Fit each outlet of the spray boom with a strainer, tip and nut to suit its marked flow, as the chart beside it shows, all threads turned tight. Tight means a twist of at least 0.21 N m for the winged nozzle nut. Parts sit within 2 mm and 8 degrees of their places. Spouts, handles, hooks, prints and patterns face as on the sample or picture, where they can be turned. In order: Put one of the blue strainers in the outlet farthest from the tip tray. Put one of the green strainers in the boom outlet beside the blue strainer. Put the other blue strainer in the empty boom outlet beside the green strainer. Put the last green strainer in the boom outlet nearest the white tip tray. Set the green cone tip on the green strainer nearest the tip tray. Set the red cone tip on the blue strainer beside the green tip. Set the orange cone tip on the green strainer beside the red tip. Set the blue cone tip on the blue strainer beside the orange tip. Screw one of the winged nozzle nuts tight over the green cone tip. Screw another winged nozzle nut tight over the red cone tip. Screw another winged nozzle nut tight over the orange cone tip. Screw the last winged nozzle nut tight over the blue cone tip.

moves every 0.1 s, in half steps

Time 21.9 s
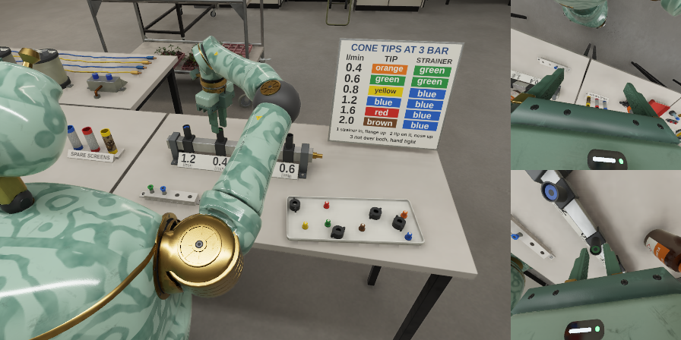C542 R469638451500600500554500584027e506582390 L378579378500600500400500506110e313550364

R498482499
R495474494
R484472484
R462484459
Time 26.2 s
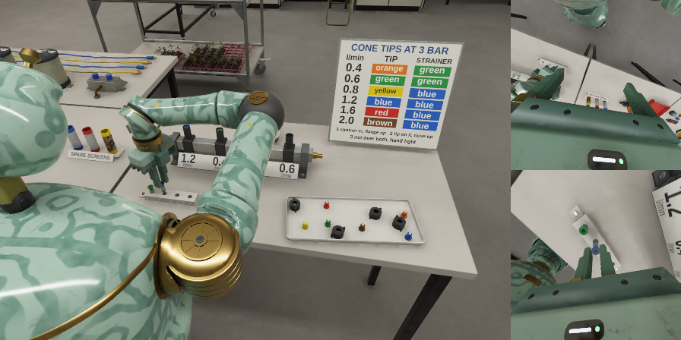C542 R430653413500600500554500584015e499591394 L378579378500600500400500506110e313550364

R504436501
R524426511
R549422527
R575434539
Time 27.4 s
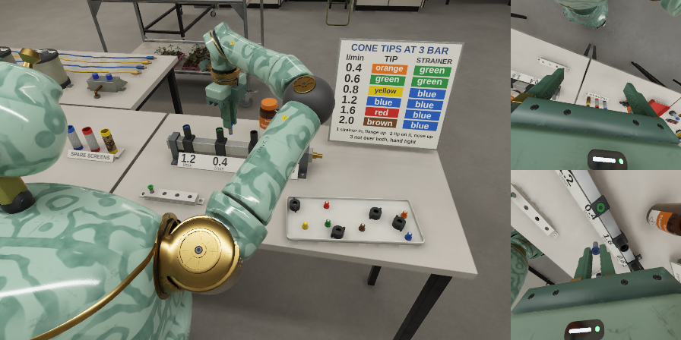C542 R481626439500600500554500584015e520576380 L378579378500600500400500506110e313550364

R581486541
R564492534
R548498526
R527506517
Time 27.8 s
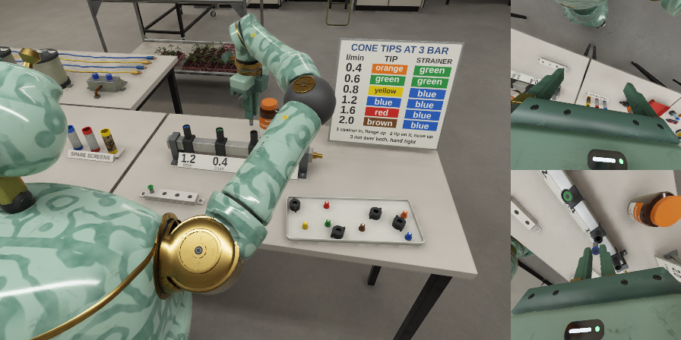C542 R493625446500600500554500584015e520576379 L378579378500600500400500506110e313550364

R510512507
R502508501
hold
hold
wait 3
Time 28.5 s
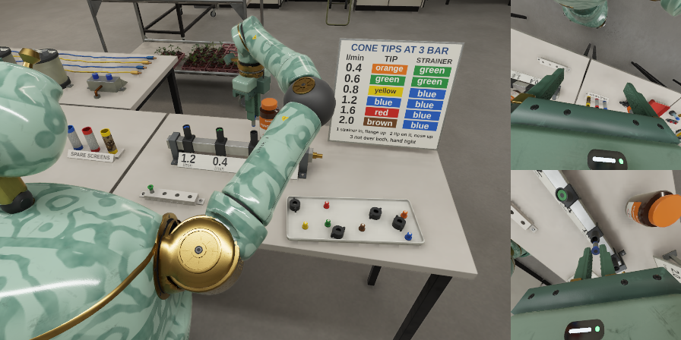C542 R494626447501600500554500584015e520576380 L378579378500600500400500506110e313550364

R499510497
R499522497
R499528497
R499526497
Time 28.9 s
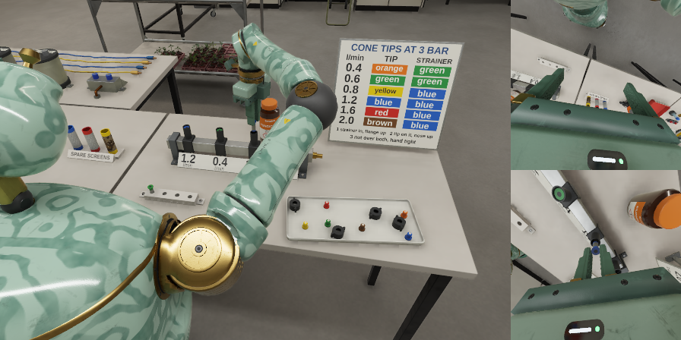C542 R494630446501600500554500584015e521578380 L378579378500600500400500506110e313550364

R499524497
R500522500
R500520500
R501520498
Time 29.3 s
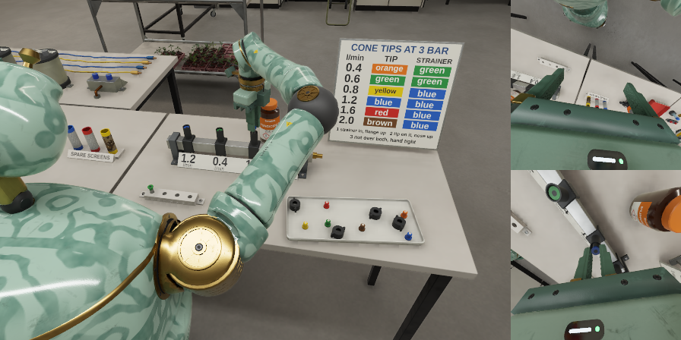C542 R494636446501600500554500584015e522581380 L378579378500600500400500506110e313550364

R499518497
R498514499
hold
R500502500
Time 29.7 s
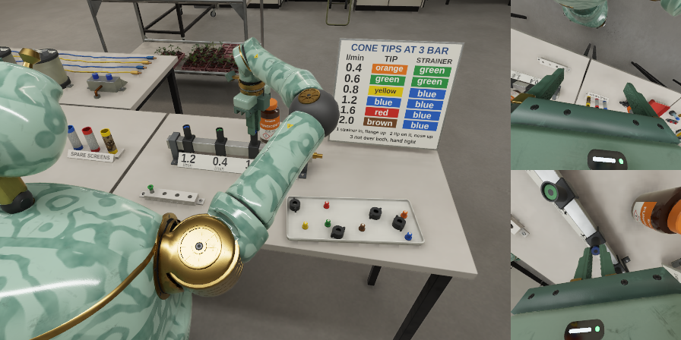C542 R494638446501600500554500584015e523583380 L378579378500600500400500506110e313550364

hold
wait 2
R499498497500500500512
hold
R500498500
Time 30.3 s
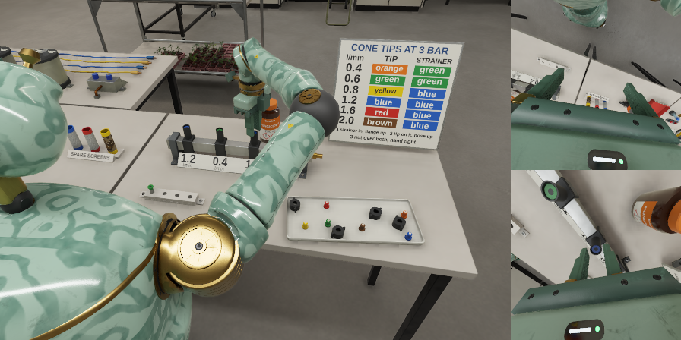C542 R494638446501600500554500584027e523583380 L378579378500600500400500506110e313550364

hold
hold
hold
R499492497
R499482497
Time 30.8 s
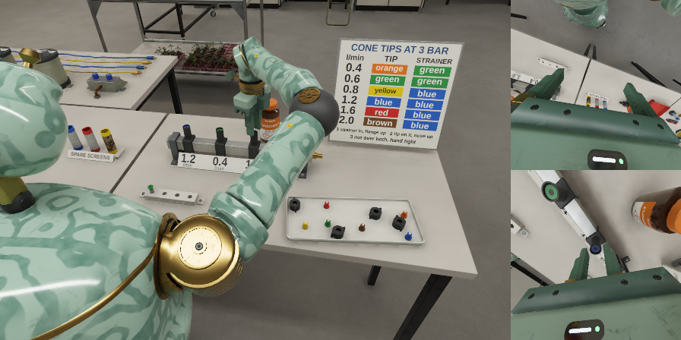C542 R494637446501600500554500584027e523582380 L378579378500600500400500506110e313550364

R493474495
R481472492
R453480480
R423494467
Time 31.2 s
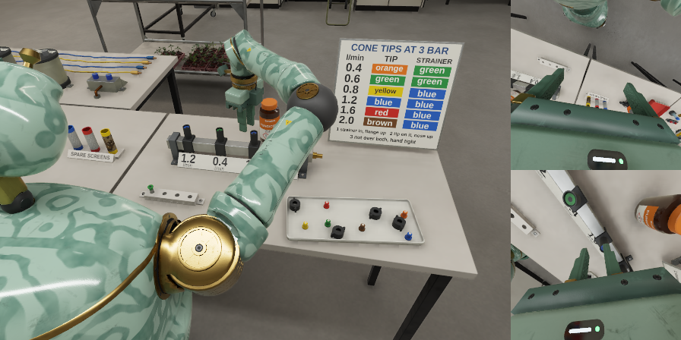C542 R487633443501600500554500584027e522580380 L379579378500600500400500506110e313550364

R400506455
R387514449
R383518448
R383520448
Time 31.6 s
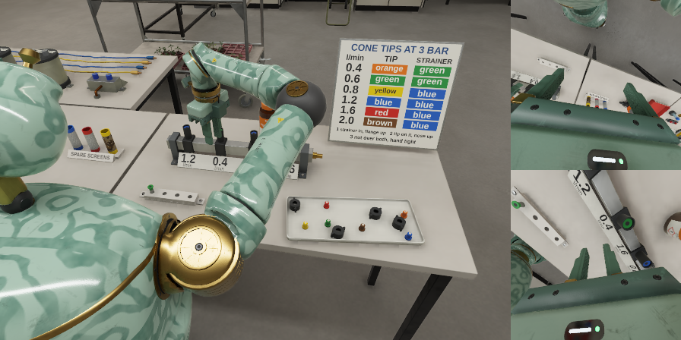C542 R466635434501600501554499584027e517580383 L378579378500600500400500506110e313550364

R383522448
R383524448497500501500
R384524449
R387528449
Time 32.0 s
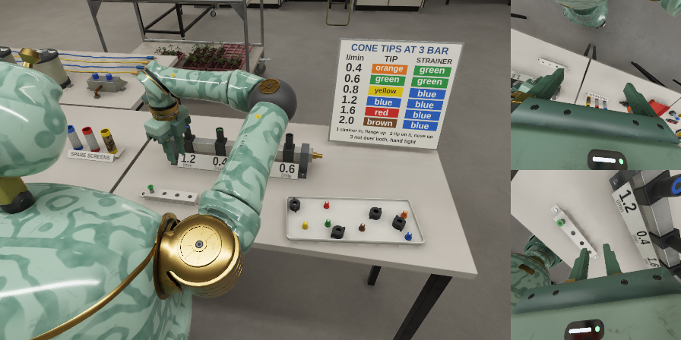C542 R438641422501600500554500584027e504582390 L378579378500600500400500506110e313550364

R398530454
R412534461
R438538474
R464542482
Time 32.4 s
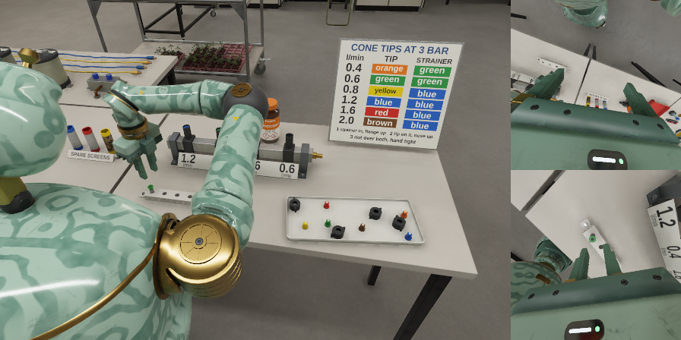C542 R422649415501600500554500584027e491586395 L378579378500600500400500506110e313550364

R486536493
R497524498
R500510500
hold
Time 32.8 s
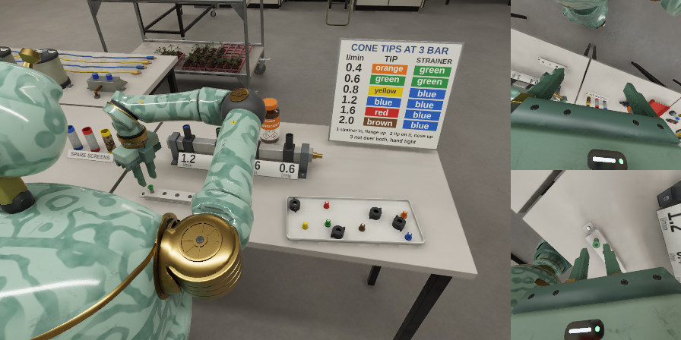C542 R421653415500600500554500584027e490590396 L378579378500600500400500506110e313550364

hold
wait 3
R500506500
R500514500
R500522500
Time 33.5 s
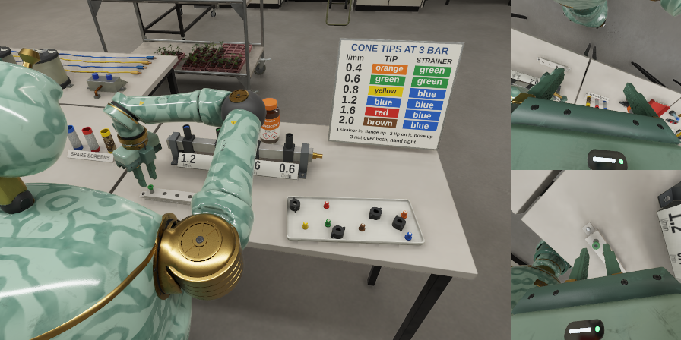C542 R421655415500600500554500584027e490591396 L378579378500600500400500506110e313550364

R500526500
R500522500
R501514498500500500497
R501508498
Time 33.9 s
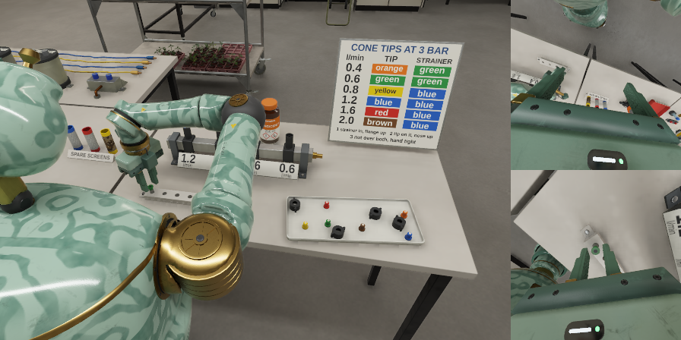C542 R421659415500600500554500584024e490593397 L378579378500600500400500506110e313550364

R501504498500500500497
hold
R500498500500500500497
hold
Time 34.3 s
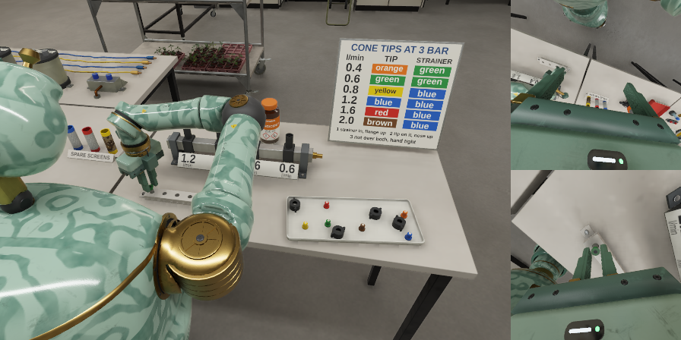C542 R421660415500600499554500584018e490594397 L378579378500600500400500506110e313550364

R498498499500500500497
hold
R501500498502500501497
R501500498
